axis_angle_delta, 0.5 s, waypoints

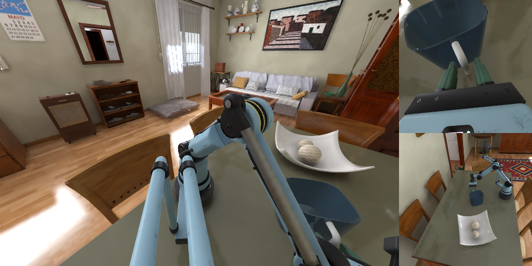R 335 -229 826, 41 68 -61, 85 -52 0, 40. Camera 4 -350 1235, 4 86 -52, 100 -5 0

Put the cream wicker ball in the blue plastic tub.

position: 2.0 1.7 6.3; rotation: -0.02 0.03 -1.00 1.7
